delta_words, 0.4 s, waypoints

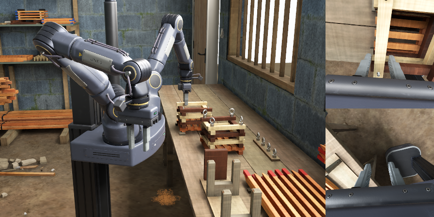R -74 387 989, 0 100 0, -91 0 41, 38. L 131 526 2037, 0 100 0, 8 0 -100, 38. Base. Camera 670, 0 27 96, 100 1 0

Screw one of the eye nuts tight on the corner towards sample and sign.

R near 1 tipaway 0 L right 10 up 36 near 13 tipaway 0 B500500500
